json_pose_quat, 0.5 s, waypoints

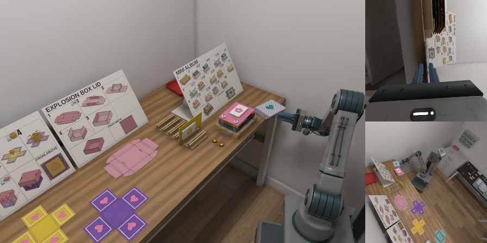R 225 -501 0, 98 -21 -1, 1 1 100, 14. Base. Camera 363 725 924, 24 -74 -63, -96 -27 -5
{"arm": {"position": [0.225, -0.501, 0.000], "rotation": [0.552, 0.550, 0.447, 0.440], "gripper": 0.014}, "base": [0.000, 0.000, 0.000]}

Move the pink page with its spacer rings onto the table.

{"arm": {"position": [0.211, -0.490, 0.070], "rotation": [0.454, 0.631, 0.514, 0.362], "gripper": 0.054}}
